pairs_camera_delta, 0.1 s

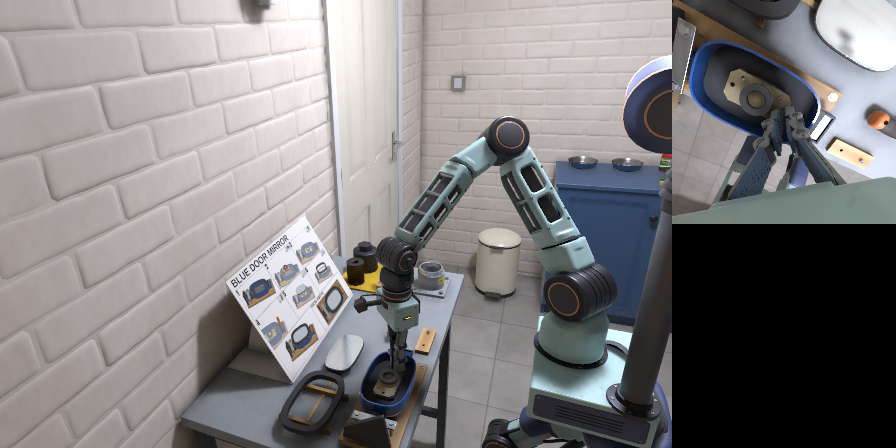R 144 323 1077, 6 92 39, -34 -35 87, 7. Base. Camera 1601, -6 -92 -40

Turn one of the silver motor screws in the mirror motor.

position x=+0 y=+0 z=-1 rotation rx=+0.7 ry=+11.8 rz=+5.1 grip=+5
